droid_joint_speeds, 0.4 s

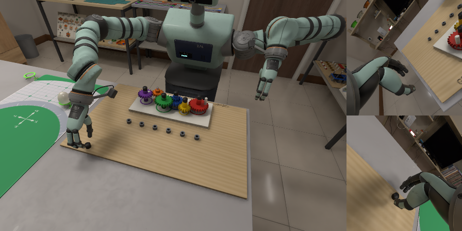R joints 126 54 -100 63 -109 61 -154, 801 -198 43, 0 0 -100, 100 -1 0, 28, tips 13 19 104, 20 59 105, 5 60 105. L joints 81 116 -31 135 115 -81 79, 497 296 126, 1 0 -100, -100 1 -1, 35, tips 13 -15 104, 20 -63 106, 5 -63 106. Torso joints 37. Base. Camera 1075 151 482, -71 -19 -67, -29 96 3

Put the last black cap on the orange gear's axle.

[-0.01, 0.00, 0.00, 0.01, -0.01, -0.01, 0.02, 0.65, 0.000, 0.000, 0.000, 0.000, 0.000, 0.000, 0.000, 0.000, 0.000, 0.00, 0.00, 0.00, 0.00, 0.00, 0.00, 0.00, 0.56, 0.000, 0.000, 0.000, 0.000, 0.000, 0.000, 0.000, 0.000, 0.000, 0.000, 0.000, 0.000, 0.000]
